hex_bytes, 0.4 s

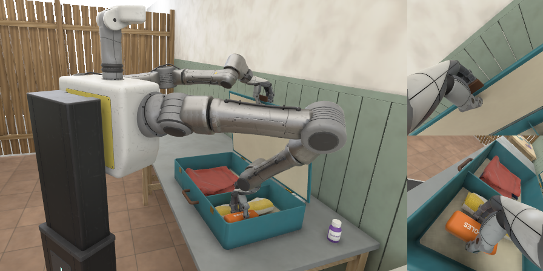R 171 621 907, 5 97 -23, -37 23 90, 48, tips 12 10 134, 25 74 135, 6 74 135, -12 74 131. L 288 214 1186, 26 96 11, -89 28 -36, 26, tips 15 -30 134, 25 -72 135, 7 -72 135, -11 -72 132. Base. Camera 685, 1 30 95, 100 -5 0

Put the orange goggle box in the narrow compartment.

8647F58B2800800800AE2800800800800800800800800800800800800800800800800800800C17800800800800800800800800800800800800800800800
